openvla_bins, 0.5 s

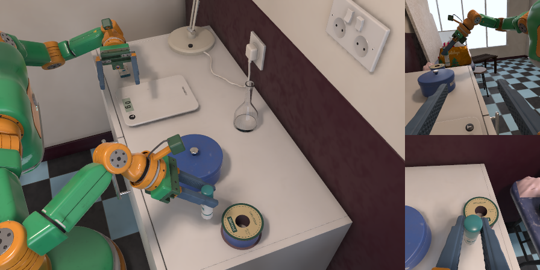R 15 123 772, 74 37 56, 14 73 -67, 24. L -221 -141 1011, 23 76 -61, -97 17 -16, 80. Camera 771, 0 -68 -73

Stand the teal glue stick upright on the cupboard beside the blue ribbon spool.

117 148 152 128 128 128 63 128 128 128 128 128 128 255
